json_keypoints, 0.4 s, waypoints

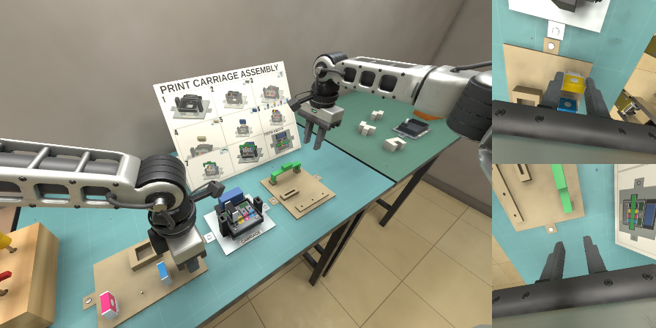R 546 -366 101, -1 0 -100, 96 27 -1, 30. L 340 24 42, 0 0 -100, -97 -26 0, 33. Base. Camera 121 -26 449, 73 -23 -65, -30 -95 0
{"right": {"points": [546.7, -365.8, 221.0, 521.9, -372.6, 101.2, 569.8, -359.3, 100.8]}, "left": {"points": [340.0, 23.3, 161.9, 314.1, 16.9, 41.9, 365.1, 30.6, 41.8]}, "base": [0.0, 0.0, 0.000]}

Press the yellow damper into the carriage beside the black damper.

{"right": {"points": [546.3, -365.5, 221.0, 521.9, -372.6, 101.1, 569.8, -359.4, 100.9]}, "left": {"points": [352.6, 2.8, 216.7, 341.2, 0.2, 96.9, 360.5, 5.6, 96.6]}, "base": [-0.4, 0.1, 0.000]}
